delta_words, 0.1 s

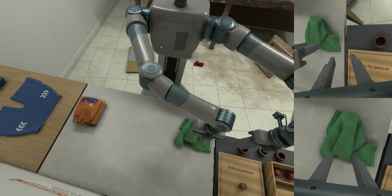R 235 794 242, -15 99 5, 95 16 -25, 52. L 398 721 183, -34 94 9, 93 35 -10, 43. Base. Camera 875, -2 85 52, 100 2 0

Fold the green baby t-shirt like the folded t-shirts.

R right 5 down 8 near 5 tipaway 0 close 3 L right 3 down 8 near 3 cw 3 tipleft 1 B500500500
